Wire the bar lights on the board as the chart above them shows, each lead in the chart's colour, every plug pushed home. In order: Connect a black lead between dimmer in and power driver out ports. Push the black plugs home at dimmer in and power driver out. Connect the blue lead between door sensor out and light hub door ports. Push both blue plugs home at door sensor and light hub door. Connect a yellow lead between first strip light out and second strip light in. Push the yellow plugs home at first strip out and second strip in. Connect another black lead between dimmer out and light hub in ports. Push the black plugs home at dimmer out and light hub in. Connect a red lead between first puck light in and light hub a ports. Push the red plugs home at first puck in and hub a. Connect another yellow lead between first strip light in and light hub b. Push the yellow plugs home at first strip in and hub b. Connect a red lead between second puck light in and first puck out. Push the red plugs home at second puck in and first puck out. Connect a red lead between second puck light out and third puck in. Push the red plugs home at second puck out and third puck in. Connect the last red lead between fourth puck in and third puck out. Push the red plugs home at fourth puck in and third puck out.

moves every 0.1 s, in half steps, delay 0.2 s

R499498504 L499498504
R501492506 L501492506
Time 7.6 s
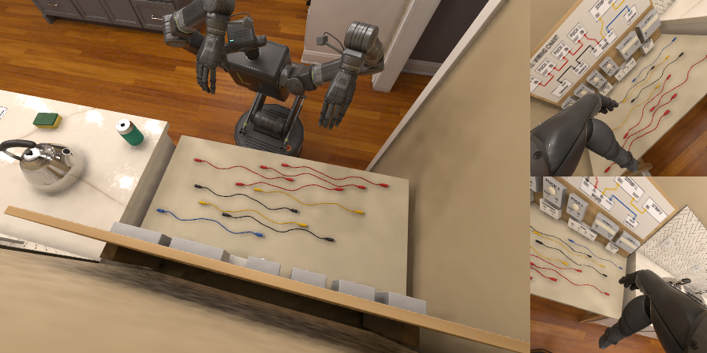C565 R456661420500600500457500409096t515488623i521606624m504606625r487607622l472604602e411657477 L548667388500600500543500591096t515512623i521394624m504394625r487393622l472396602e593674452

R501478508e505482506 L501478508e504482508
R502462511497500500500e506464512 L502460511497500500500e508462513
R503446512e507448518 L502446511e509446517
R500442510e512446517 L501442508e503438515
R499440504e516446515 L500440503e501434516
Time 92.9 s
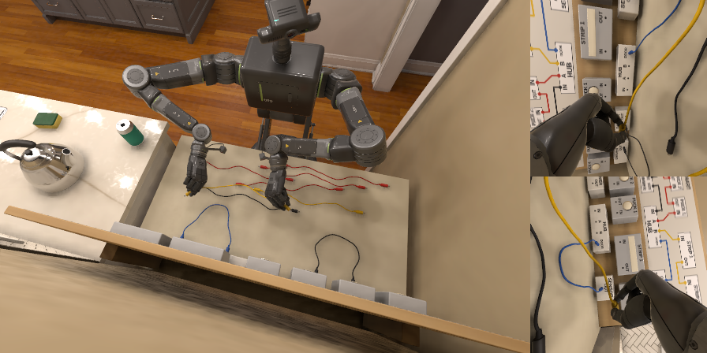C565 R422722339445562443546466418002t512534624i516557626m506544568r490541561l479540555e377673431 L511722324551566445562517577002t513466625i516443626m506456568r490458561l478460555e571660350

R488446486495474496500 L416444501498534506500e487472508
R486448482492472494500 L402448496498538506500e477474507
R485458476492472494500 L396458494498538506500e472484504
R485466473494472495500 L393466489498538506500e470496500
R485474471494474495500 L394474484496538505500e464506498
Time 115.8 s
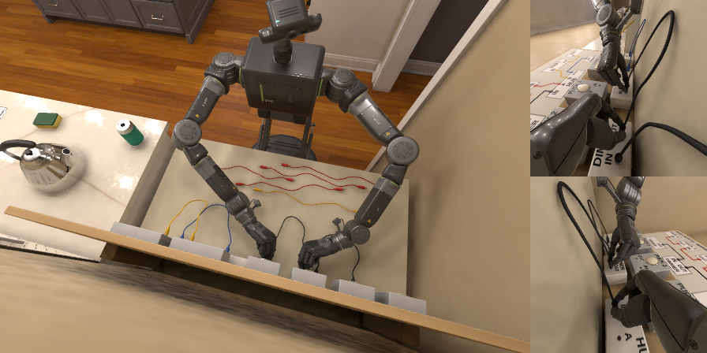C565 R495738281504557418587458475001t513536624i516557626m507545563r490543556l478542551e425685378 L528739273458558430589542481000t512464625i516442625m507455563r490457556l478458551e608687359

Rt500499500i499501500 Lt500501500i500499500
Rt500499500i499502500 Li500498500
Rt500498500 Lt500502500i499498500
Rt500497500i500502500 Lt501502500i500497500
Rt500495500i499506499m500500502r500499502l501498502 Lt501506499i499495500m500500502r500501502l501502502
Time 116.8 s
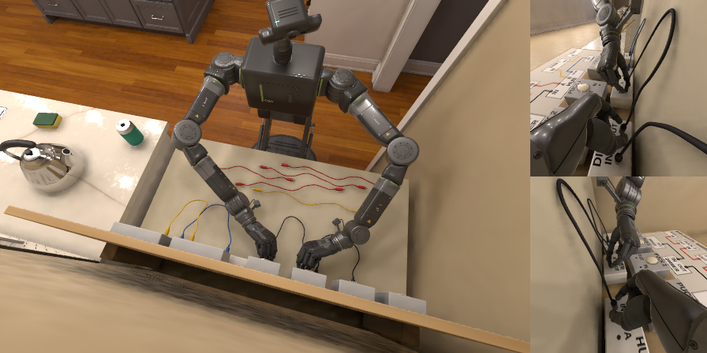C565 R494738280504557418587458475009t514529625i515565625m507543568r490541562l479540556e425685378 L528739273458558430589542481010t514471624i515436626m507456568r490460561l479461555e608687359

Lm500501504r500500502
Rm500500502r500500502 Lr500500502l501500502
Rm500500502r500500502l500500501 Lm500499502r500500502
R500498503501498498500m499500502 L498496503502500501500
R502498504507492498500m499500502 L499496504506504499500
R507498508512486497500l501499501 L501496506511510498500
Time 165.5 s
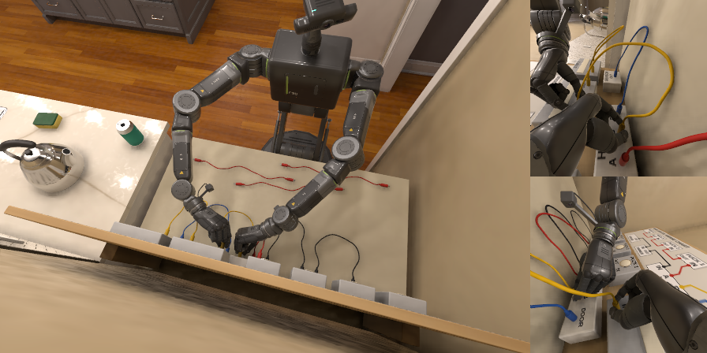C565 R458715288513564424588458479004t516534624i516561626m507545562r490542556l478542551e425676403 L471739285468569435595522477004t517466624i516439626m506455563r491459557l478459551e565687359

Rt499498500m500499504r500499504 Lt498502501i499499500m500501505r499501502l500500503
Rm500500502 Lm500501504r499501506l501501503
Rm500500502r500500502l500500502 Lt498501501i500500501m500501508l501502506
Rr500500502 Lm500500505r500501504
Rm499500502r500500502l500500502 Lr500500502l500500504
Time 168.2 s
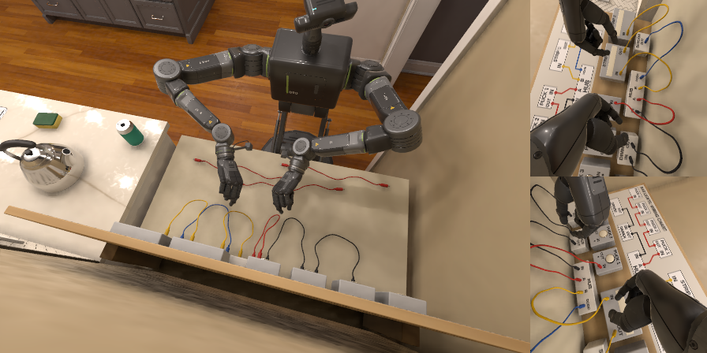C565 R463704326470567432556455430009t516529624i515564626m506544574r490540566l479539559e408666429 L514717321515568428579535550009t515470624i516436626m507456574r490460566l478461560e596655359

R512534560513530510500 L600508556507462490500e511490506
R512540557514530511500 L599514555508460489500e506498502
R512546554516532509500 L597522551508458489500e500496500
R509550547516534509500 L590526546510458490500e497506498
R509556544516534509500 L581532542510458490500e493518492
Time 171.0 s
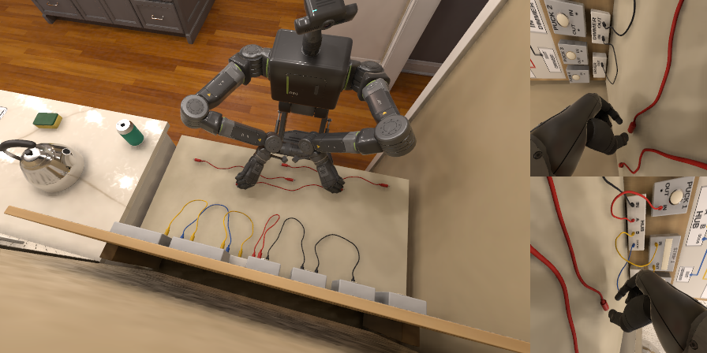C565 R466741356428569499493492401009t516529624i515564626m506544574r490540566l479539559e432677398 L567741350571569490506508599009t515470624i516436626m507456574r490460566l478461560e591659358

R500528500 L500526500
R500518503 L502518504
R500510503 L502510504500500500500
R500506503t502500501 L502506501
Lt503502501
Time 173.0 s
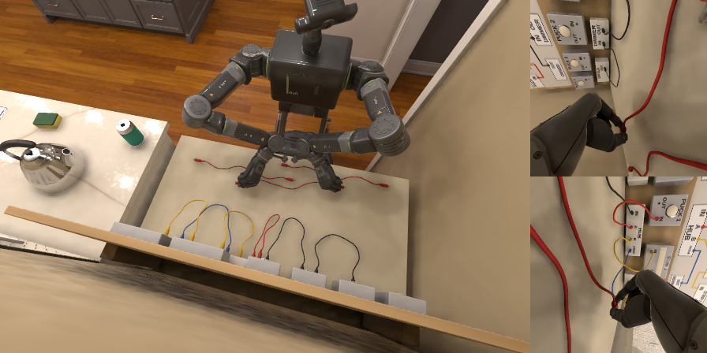C565 R467737354423563491503490401002t514534625i516557626m506544570r490540562l479539556e435675396 L566737348576563484513509599003t514468625i516446626m507456569r490460562l479461556e587659358

R512444474492466494500e463460539 L485446473496528505500
R508454483494470495500 L491454483496526505500
R505464494495476496500 L496462492496520505500
R503480500497486498500 L498478499
R500490500
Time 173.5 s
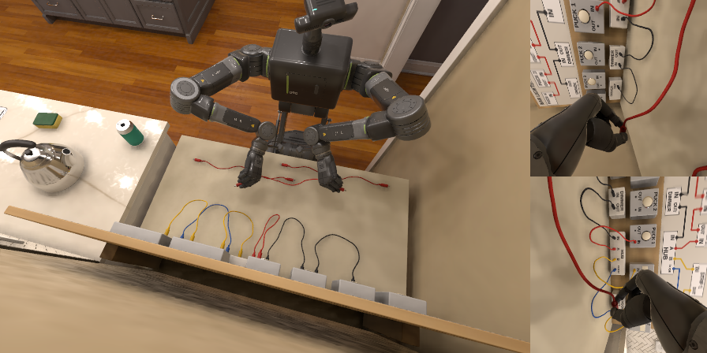C565 R470724348431565468529484406001t513534625i516558626m506544569r490541561l479540555e427664404 L562724342568565465535513593002t514468625i516446626m507456569r490459562l479461556e596645363

L500498500500500500500r500499499l500499499
hold
hold
hold
hold
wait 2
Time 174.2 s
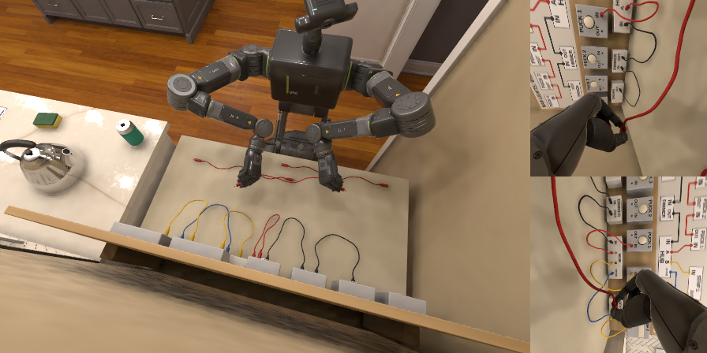C565 R470722347433565464533483407001t513534625i516558626m506544569r490541561l479540555e424663407 L562722341566565463538514592002t514468625i516446626m507456569r490458561l478460555e598644364

R508486496498494499500 L497486498499508502500
R517472491495488496500 L490472493498518503500
R529456479494480495500 L484458485497528508500
R536452469492476494500 L476452479497534508500
R539452459490474493500e497482510 L470452467496538509500e569494522
R542460454490472493500 L467458460494540508500e573512516
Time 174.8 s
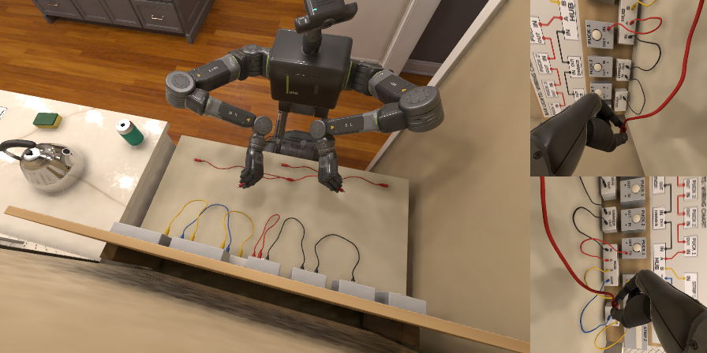C565 R474716344439566456541479411001t513534625i516558626m506544569r490541561l479540555e423661409 L559716339559567454549516586002t514468625i516446626m507456569r490458561l478460555e603641367

R543466447490472493500 L466466452494540508500e577534508
R544470443490472493500 L464470445494538508500e566538505
R542476439490472493500 L462476438496538509500
R541482436489470492500 L460480437496538509500
R538488433489470492500 L460486434496540509500
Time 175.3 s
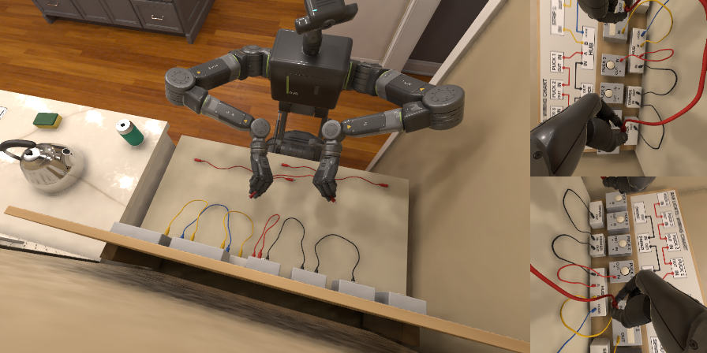C565 R486708330455565439559470425001t513534625i516558626m506544569r490541561l479540555e423659409 L549708326536567435573523564002t514468625i516446626m507456569r490458561l478460555e620644370

R536492432492472491500 L459492431494540508500e521528499
R536496429493472492500 L459496429494540508500e515530494
R535502428492472494500 L460502427496540509500e508534489
R529508429492472494500 L463506427494540511500e505546484
R525512431494472495500 L466510426494538511500
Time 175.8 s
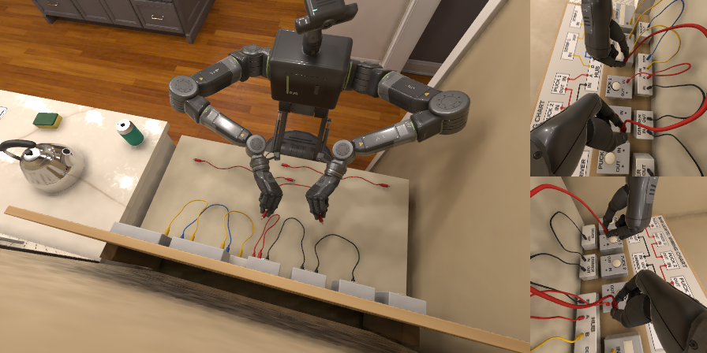C565 R496705312476562426573461444001t513534625i516558626m506544569r490541561l479540555e426663405 L538705308508566425588530535002t514468625i516446626m507456569r490458561l478460555e627650371

R520514430495472496500 L467516427496540509500
R518516431494472498500 L469518429496540509500
R511522436496472499500 L474522432496540509500
R505524441496472499500 L479526439496538509500
R499522452497476500500 L486526449495532506500
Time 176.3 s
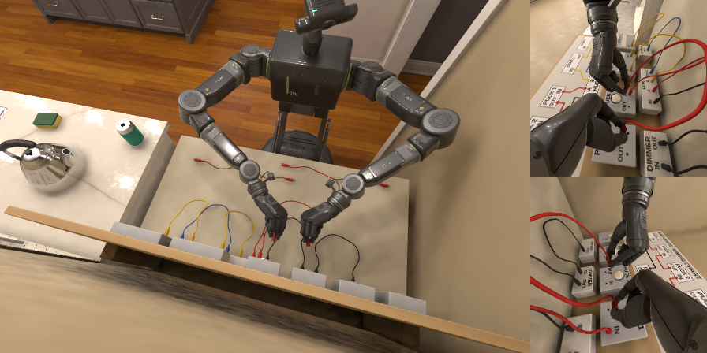C565 R503709293496559419583457464001t513534625i516558626m506544569r490541561l479540555e432672398 L528708289477562425593538503002t514468625i516446626m507456569r490458561l478460555e626662366

R497520465496482502500 L489522462495526506500
R496512479497488500500 L494514475496518505500
R494510488497492500500 L495510486499512504500
R496504495
L497500500
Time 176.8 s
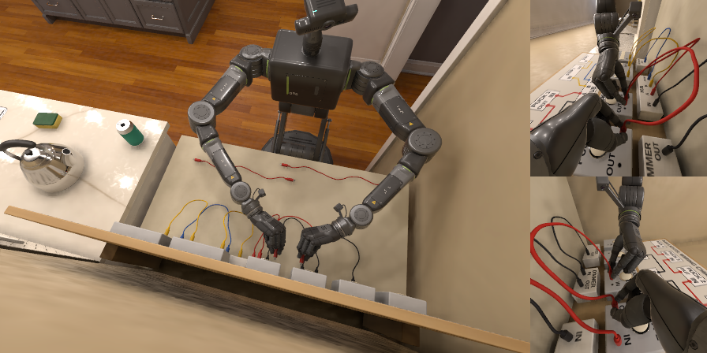C565 R503714283509558419588457479001t513534625i516558626m506544569r490541561l479540555e439679393 L525714279458558431589542481002t514469625i516446626m507456569r490458561l478460555e620679360

R499496502500500500500
hold
hold
hold
hold
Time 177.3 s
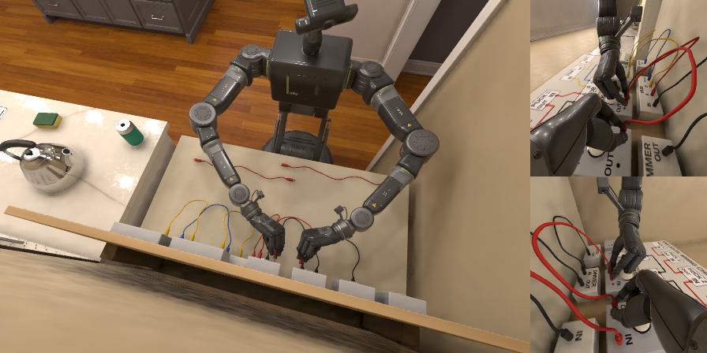C565 R503715282510557419588458481001t513534625i516558626m506544569r490541561l479540555e440681392 L524715278456558431588543480002t514469625i516446626m507456569r490458561l478460555e619681360

R499496504 L498496503
hold
hold
L499498504
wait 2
R500496500500504500500t500509498i501493498m500500499 L498496499t501488497i501504498
R500496497503510500500t500510497i501492498r500500499l500500499 L496496495500498500500t501487497i501504498m500500499r500500499l500500499
R501496496503512500500m500500498r500501498l500500498 L495496494501496498500t501487496i501505498m500500498r500500498
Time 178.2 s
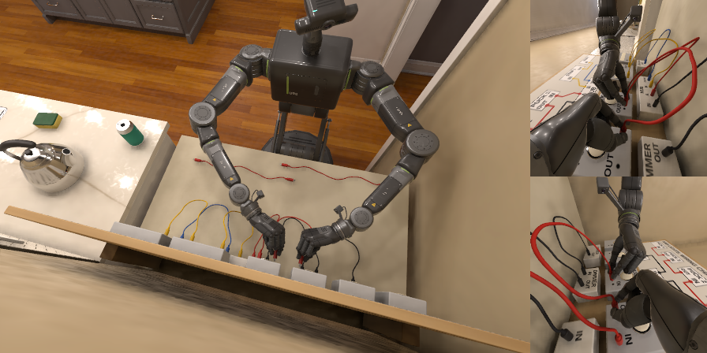C565 R503715282510557419588458481001t513534625i516558626m506544569r490541561l479540555e440681392 L524715278456558431588543480002t514469625i516446626m507456569r490458561l478460555e619681360

R501498496503512500500t501509497m500500498 L498496493l500500499
R500500500500508500500i502491497r499501498 L498496496i501505498m500499498l500500499
R500498503500504500500
hold
R499496502
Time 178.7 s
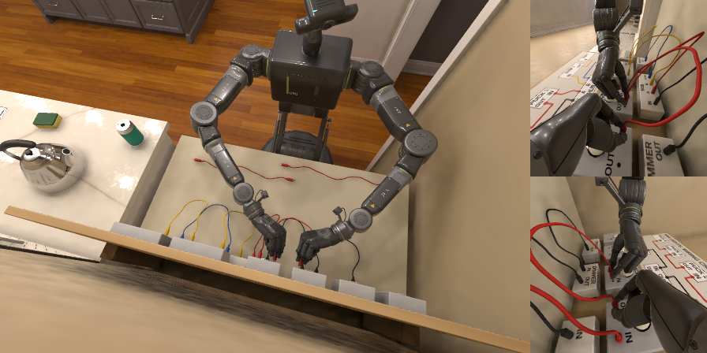C565 R503715281503559419586458473001t512535624i516558627m507544566r490542559l478540553e441679392 L524714276458559431589542482002t513468625i516446626m507456566r490458559l478460554e617680359

hold
hold
Rt503509498m500500499
L499496502500496500500
R500498503503502500500 L499496502501492498500
R500498500503504500500 L498498499503492500500
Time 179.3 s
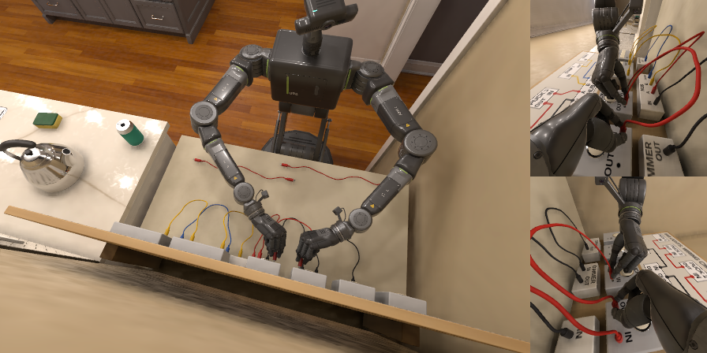C565 R503715281503559419586458472001t512535624i517558626m507544566r490542558l478540553e441679392 L524715276458559431589542481002t513468625i517446626m507455566r490458559l478460553e617680359

R498496496 L498498496
R496498492 L498498493500498500500
R496498492 L496498492
R495498494 L498498493
R494498495 L500498493
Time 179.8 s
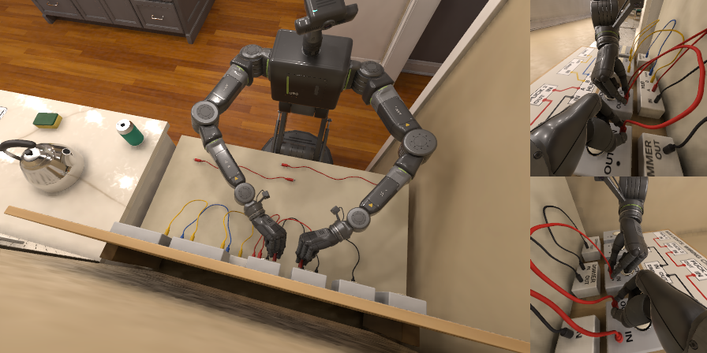C565 R502715280501560420586458470001t513535625i517558626m507544565r490542558l478540553e442678391 L523715275461560430590542486002t513468625i517446626m507455566r490458559l478460553e616679359

Rt502511497i501491497r500500499l500501499 Lt503485496i500505497m500500499r500499499l501499499
R497500498t502513496i501489496m500501499 Lt503483495i501507497m500500498r500499498
R498498499t502514496i501488496m500501498r500501498l500501498 L498498499t503483495i501509496l500499498
Rt502515495i501486495 Li502514495m500500498r499499498
Rt502517494i502485495 Lt502485495i503516494
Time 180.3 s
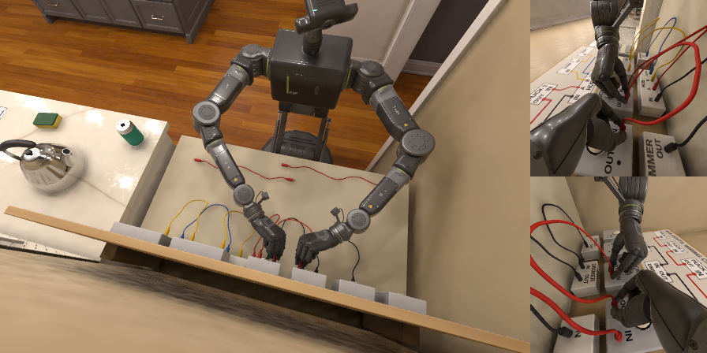C565 R502715279502560420586458470001t513535625i517558626m507544565r490542558l478541552e443678390 L523715274461560430590542486001t514465624i516442627m507455565r490458558l479459553e615679359

Ri503484494m500500499 Lt502484495i503517494
hold
Lt501485495i501515495
Lt501484494i501516494
Li502517494
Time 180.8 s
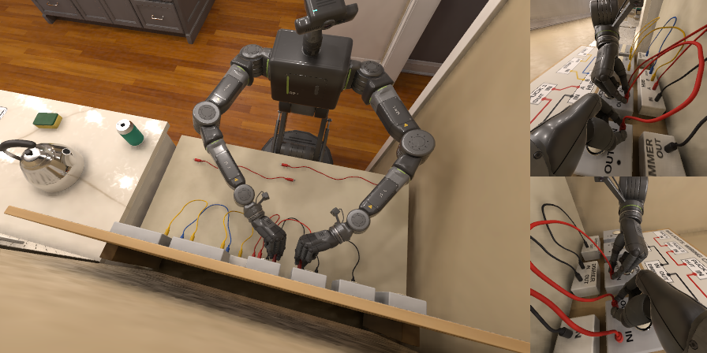C565 R502715279502560420586458470001t513536624i516558626m507545563r490543556l478542551e443678390 L523715274461560430590542486000t514464624i517442627m507455563r490457556l478458551e615679359

hold
hold
Rt501509497i501491497 Lt501491497i502510497
Rt500501500i500499500 Lt500499500i500501500
Rt500499500i500501500 Lt500501500i500499500
Rt500499500i500502500 Lt500501500i499499500
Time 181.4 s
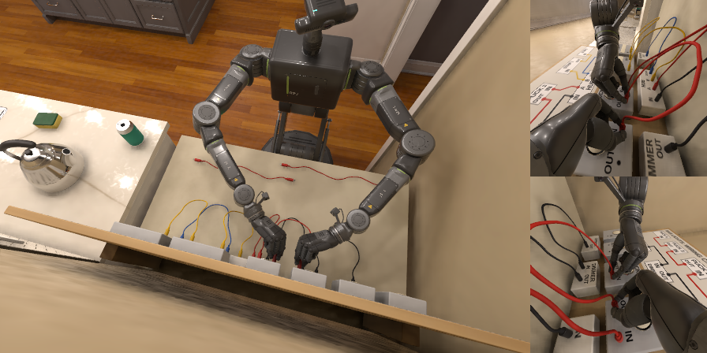C565 R502715279501560420586458470001t513535624i516558626m507545563r490543556l478542551e443678390 L523715274461560430590542486001t514464624i516442627m507455563r490457556l478458551e615679359

Rt500498500i500502500 Lt500502500i499498500
Rt500498500i500502500 Lt500502500i499498500
Rt501495499i499506499m500500502r500499502l500499501 Lt500506500i499493499m500500502r500501502l500501501
Rt501496500i499504499m500499506r500498506l500500503 Lt501505500i500495499m500501507r500502506l501502505
Rt502498500m500499504r500499504l501499504 Lt501503500i500497499m500500505r500501504l500501503
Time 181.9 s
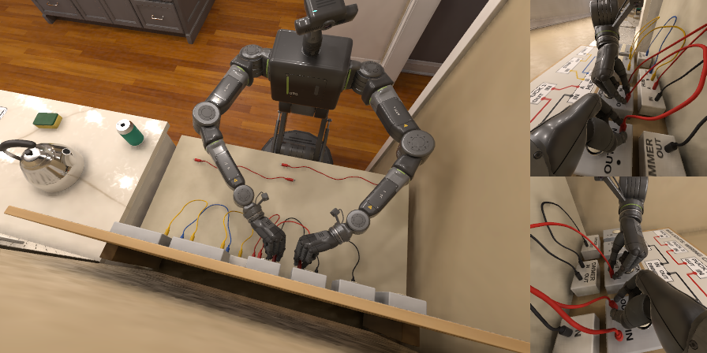C565 R502715278501560420586458470005t513532625i516560626m507545563r490543556l478542551e443678390 L523715273461560430590542486005t514467624i515439627m507455563r490457556l478458551e615679359

Rt501500500m500499507l501497504 Lt501499500i500500499m500500503r501503504l501502504
Rt501501500r500498504l501498505 Li500501500m500502504r501502504l501502503
Rm500500505 Li500501500m500502504l501501503
R500498503 Lr500500502
Rm499500502r500500502l500500501 Lm499500502r499499501l500500501
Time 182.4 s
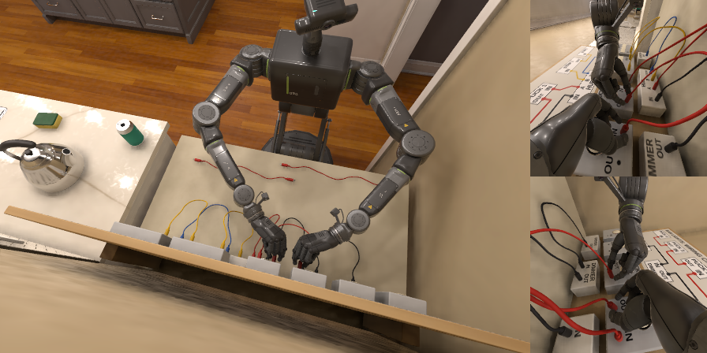C565 R502715279501560420586458470010t515529624i516565626m507544571r490541562l478539557e443678390 L523715274461560430590542486010t515470624i515435625m507456569r490461563l479461557e615679359

Lm499499502r499499501l500500501
Rm500500501r500501501 Lr500499501
Ll500499501
Lm500499501
hold
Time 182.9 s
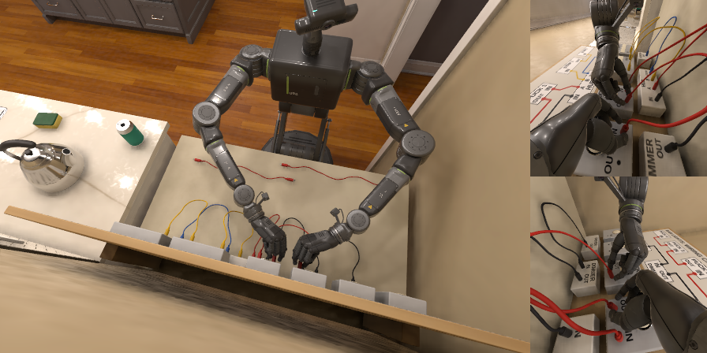C565 R502715279501560420586458470009t515530624i515565626m506544574r490540566l478539559e443678390 L523715274461560430590542486009t515470624i515435626m506457574r490460566l478461559e615679359

R499498504497496500500 L499498504
R498502506492488501500 L501500506497504500500
R497506508488484503500 L502502504494508501500
R497510508485480503500 L504504505494508501500
R495508506484480505500 L504502505494508501500
R494508508484480505500 L504504505494508501500
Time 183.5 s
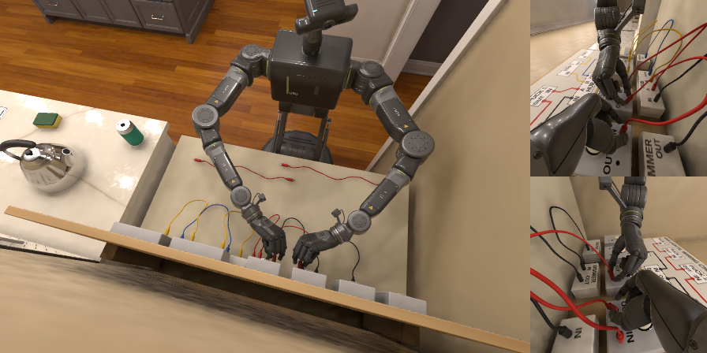C565 R502716279507555417588458480009t515530624i515565626m507544574r490540566l478539559e442682391 L523715274459558430589542482009t515470624i515436626m506456574r490460566l478461560e615681359

R497504508486484505500i500499500 L502502504496508502500
hold
R499500502
hold
hold
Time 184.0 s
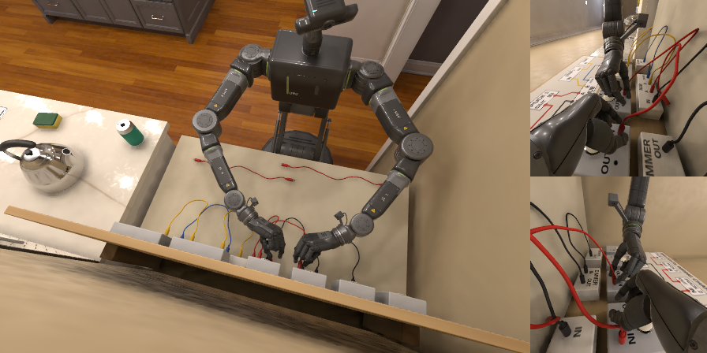C565 R502717280516547413592460495008t515530624i516564626m507544574r490540566l478539559e441690392 L524716275454555431587542476009t515470624i515436626m506456574r490460566l478461560e616684359

hold
hold
hold
Rt500499500
Lt500496500i500505500
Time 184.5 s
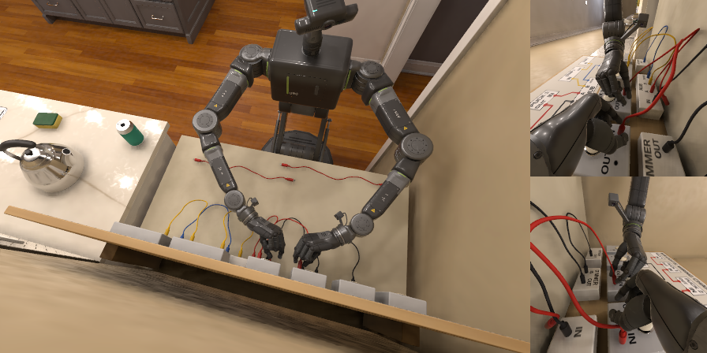C565 R502717280516547413591460495008t515530624i516564626m507544574r490540566l478539559e441690392 L524716275454555431587542476009t515470624i515436626m506456574r490460566l478461560e616684359

Lt500495500i500506500
Lt500495500i500506500
Lt500495500i501506500
Lt500498499i500503499
Lt500494498i501507498m500500498r500500499l501500499
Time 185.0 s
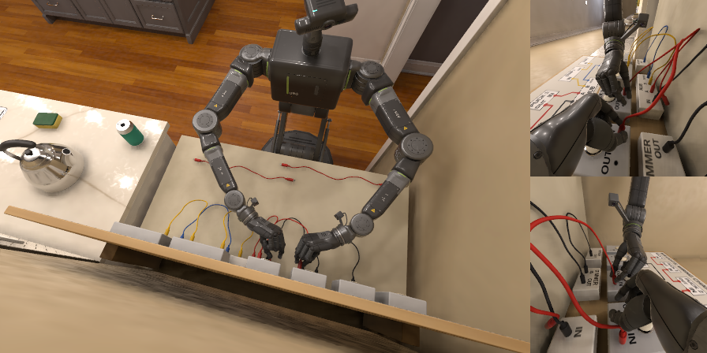C565 R502717280516547413591460495009t515530624i516564626m507544574r490540566l478539559e441690392 L524716275454555431587542476003t515466625i516441626m506456574r490460566l478461560e616684359

Lt501490496i502511496m500500497r500500497l501500497
Lm500500497
L499498504t501489497i502511496m500500497r500500497l501500497
L500498510m500500497r500500497l500500498
L502498514m500500497l500500498
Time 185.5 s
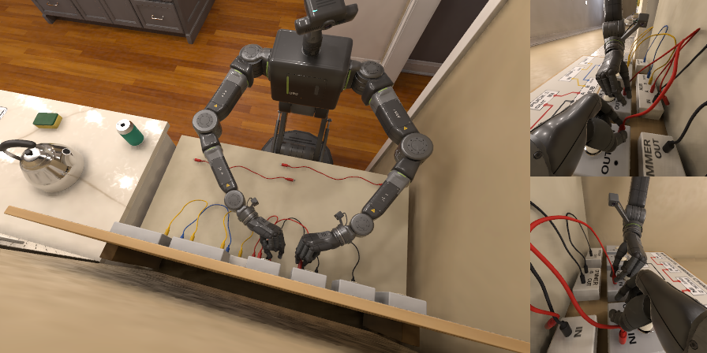C565 R502717280516547413591460495009t515530624i516564626m507544574r490540566l478539559e441690392 L524716275454555431587542476001t515465624i516442626m506456572r490460563l479461557e616684359

Rt500499500 L503498520m500500497r500500497l500500498
R498494506500502497500 L503494522
R495482516500506493500 L504484528498500499500m500500497r500499497l500499498
R488472529503512490500 L504468531500500497500
R480462543504516485500 L504452538501500496500t502489497m500500497l500499498
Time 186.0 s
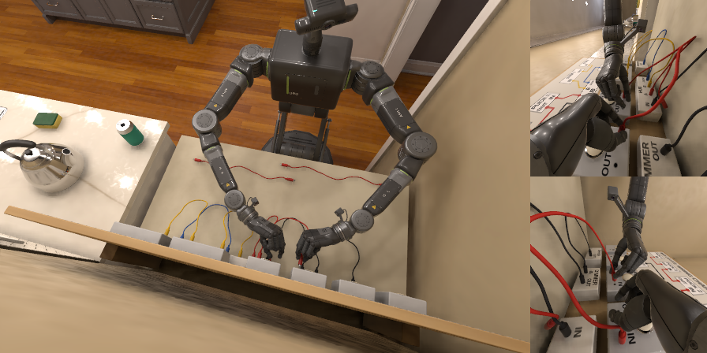C565 R502717280515547413591459494009t515530624i516564626m507544574r490540566l478539559e440690392 L525716278454555430587542476001t515466624i516443626m506456567r491460559l479460554e619684360

R472458554502520484500 L503440542499500494500i501510497m500500497r499499498
R462460564502524484500 L503434545
R454466568502526484500 L500430546499500494500
R448472568504526485500t500501500 L500430543m500499499r500498499l500499499
R445476566503524490500e448504558 L497430540501500496500
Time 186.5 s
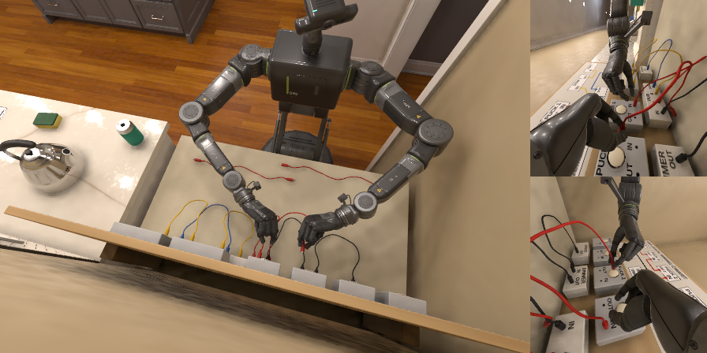C565 R495708292506548412583448478009t515529624i516564626m507544574r490540566l478539559e428690401 L526703288456556430589539476001t515465624i516442626m506456563r490458556l478459551e626672363

R442480566503524492500e451496558 L497432538501498496500
R442484566502524494500e455494559 L495432536499498494500
R442490566505524496500e462494557 L496434535499500494500
R442490564506524499500e465488556 L495432534501500496500
R440496562509524502500 L495434534501500496500
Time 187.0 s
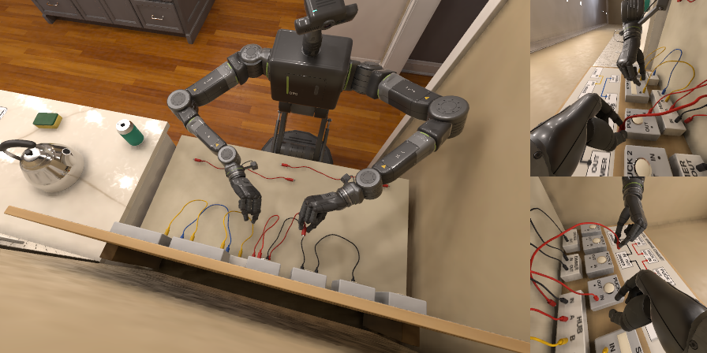C565 R480704309492550414571442460008t515530624i516564626m507544574r490540566l478539559e414691417 L525687297459558429591535477002t515465624i516442626m506455563r490457556l478458551e628654369

R440496562510524503500 L495434534501500496500
R440498562511524506500 L496434532501500496500
R440500562512526507500 L496432532499500494500
R440502562516526509500 L495432534499500494500
R442502559518526509500 L493430535499498494500
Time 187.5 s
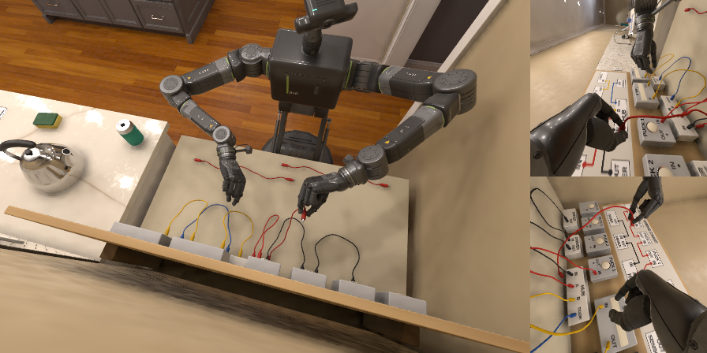C565 R464703325473556422562448441008t515530624i516564626m507544574r490540566l478539559e406687431 L524670305461560430592532477002t515465624i516442626m506455563r490457556l478458551e626637378

R445504559522528511500 L495430536501498496500
R450506555523528513500e493472522 L496432535501500496500e486456542
R455508549525526514500 L497436533501500496500e491468536
R463508542526526512500 L499440532e494474531
R473506532523522510500 L499448527500500497500e498478526
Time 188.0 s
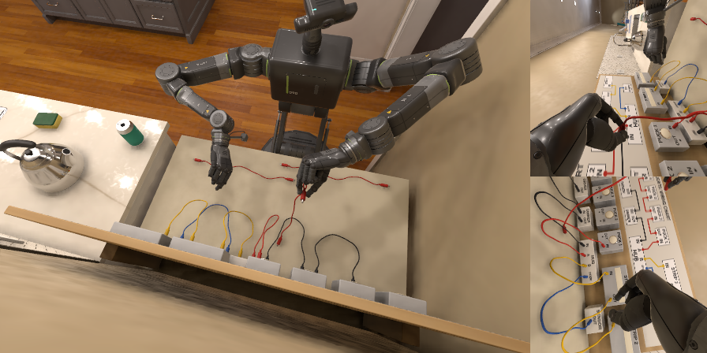C565 R449705340451564441550465421008t515530624i516564626m507544574r490540566l478539559e402682441 L522653313464561429593528477002t515465624i516442626m506455563r490457556l478458551e622623389

R483504525520518507500 L502458524498500496500e500484520
R489504517515514507500 L501470518e499490514
R494502511512510504500 L502480514e500494510
R498498506506506502500 L502488507e499498504
Le502500501
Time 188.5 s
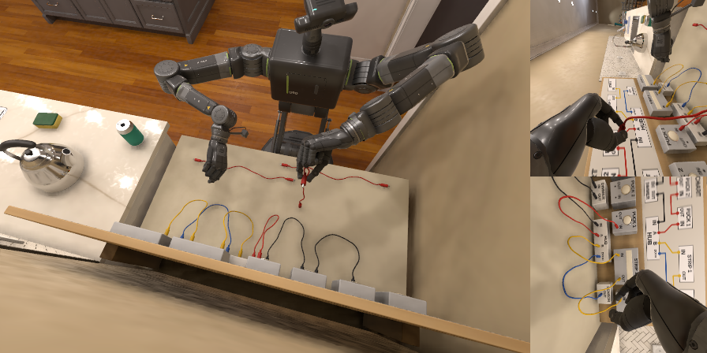C565 R442707348439569461538482409008t515530624i516564626m507544574r490540566l478539559e403678440 L522643319466562429594526477002t515465624i516442626m506455563r490457556l478458551e621618395

hold
hold
hold
hold
R502498501
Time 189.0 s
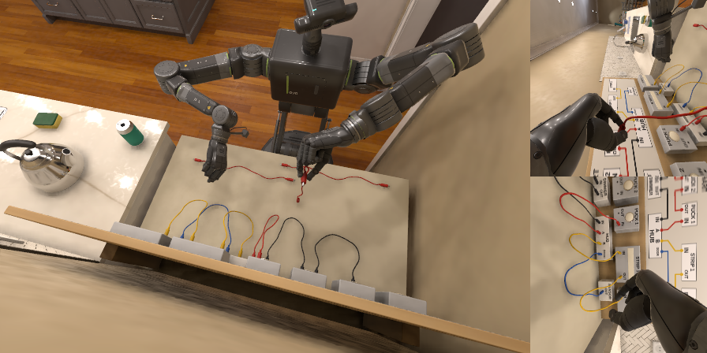C565 R442707348438569463536484408008t515530624i516564626m507544574r490540566l478539559e403677439 L522642319466562429594526477002t515465624i516442626m506455563r490457556l478458551e621618395

R503500500 L505498504
hold
hold
hold
L502498501
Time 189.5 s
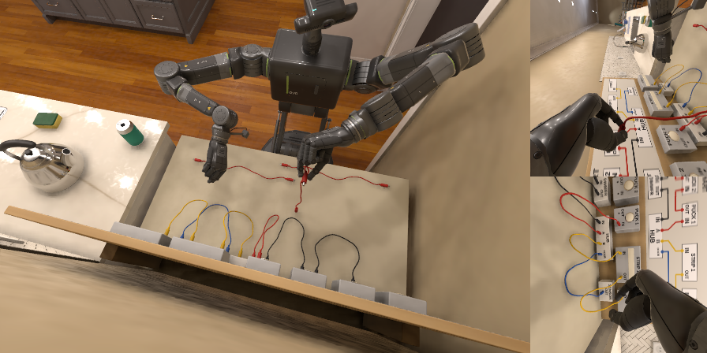C565 R442708348438569463536484408008t515530624i516564626m507544574r490540566l478539559e403678439 L522642319466562429594526477002t515465624i516442626m506455563r490457556l478458551e621618395

hold
hold
hold
hold
hold
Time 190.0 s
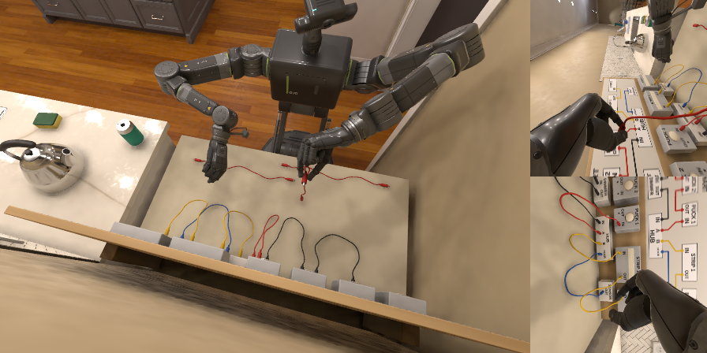C565 R442708348438569463536484408008t515530624i516564626m507544574r490540566l478539559e403678439 L522642319466562429594526477002t515465624i516442626m506455563r490457556l478458551e621618395

hold
hold
hold
hold
hold
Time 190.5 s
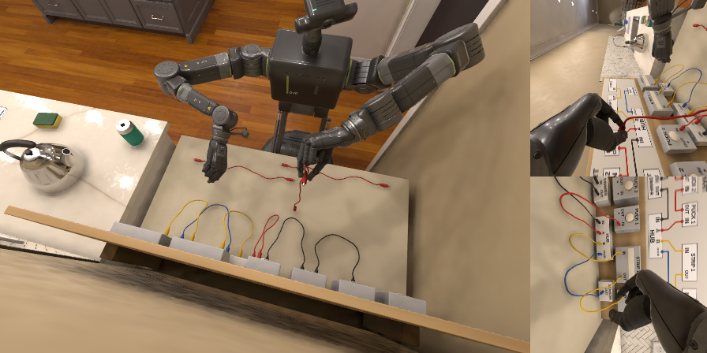C565 R442708348438569463536484408008t515530624i516564626m507544574r490540566l478539559e403678439 L522642319466562429594526477002t515465624i516442626m506455563r490457556l478458551e621618395

hold
hold
hold
hold
hold
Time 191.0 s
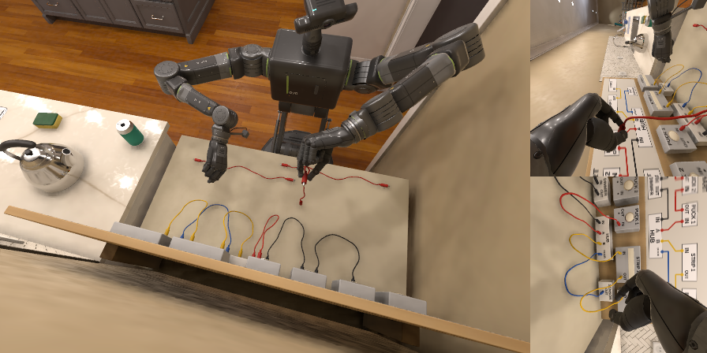C565 R442708348438569463536484408008t515530624i516564626m507544574r490540566l478539559e403678439 L522642319466562429594526477002t515465624i516442626m506455563r490457556l478458551e621618395

hold
hold
hold
hold
hold
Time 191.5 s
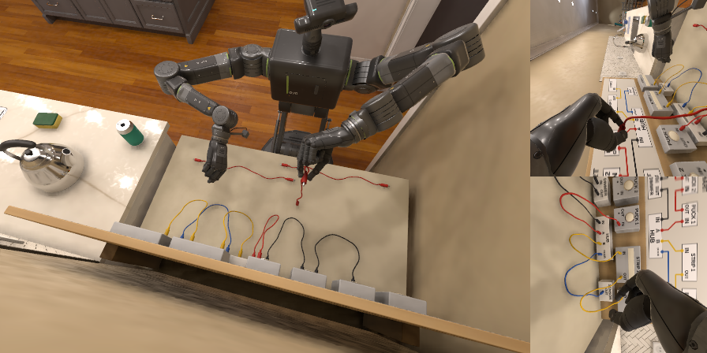C565 R442708348438569463536484408008t515530624i516564626m507544574r490540566l478539559e403678439 L522642319466562429594526477002t515465624i516442626m506455563r490457556l478458551e621618395

hold
hold
hold
hold
hold
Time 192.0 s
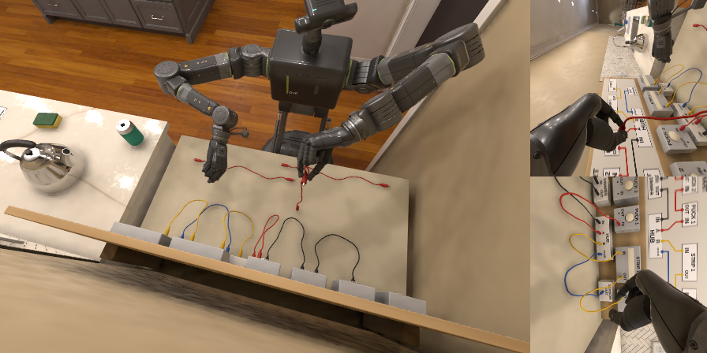C565 R442708348438569463536484408008t515530624i516564626m507544574r490540566l478539559e403678439 L522642319466562429594526477002t515465624i516442626m506455563r490457556l478458551e621618395

hold
hold
hold
hold
hold
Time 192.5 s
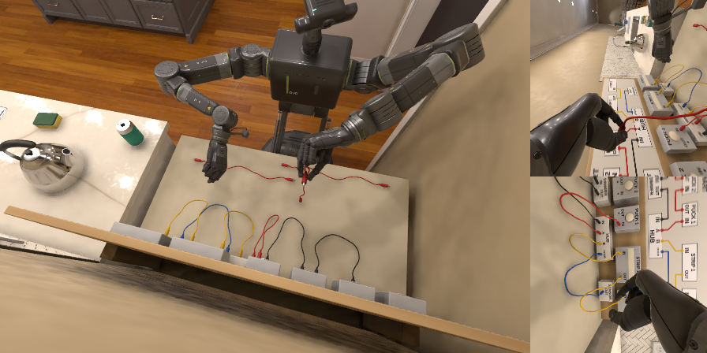C565 R442708348438569463536484408008t515530624i516564626m507544574r490540566l478539559e403678439 L522642319466562429594526477002t515465624i516442626m506455563r490457556l478458551e621618395

hold
hold
hold
hold
hold
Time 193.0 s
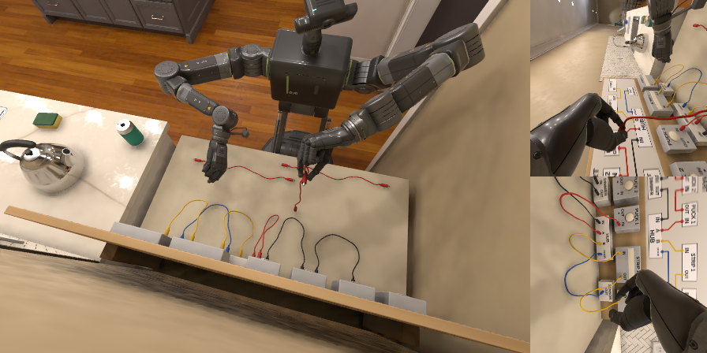C565 R442708348438569463536484408008t515530624i516564626m507544574r490540566l478539559e403678439 L522642319466562429594526477002t515465624i516442626m506455563r490457556l478458551e621618395

hold
hold
hold
hold
hold
